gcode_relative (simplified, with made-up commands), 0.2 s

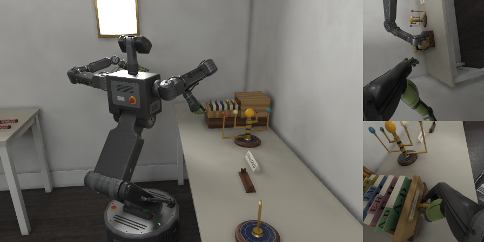R 428 -278 92, 56 -47 -68, -81 -48 -34, 3, tips 14 34 124, 16 58 125, 7 45 63, -10 43 56, -22 41 51. L 425 241 290, 77 -12 -63, 15 99 -1, 96, tips 15 36 106, 21 -130 107, 4 -131 108, -12 -130 105, -31 -125 83. Base. Camera -1361 -1037 803, 82 43 -37, 46 -89 -1

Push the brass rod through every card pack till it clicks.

T1 G91 G1 X3.9 Y-5.8 Z0.1 A0.0 B0.0 C0.0 S0.0
T1 M100 (thumb) -0.5 1.3 -0.5
T2 G91 G1 X-1.1 Y1.1 Z0.2
M100 (base) 0.0 0.1 0.1
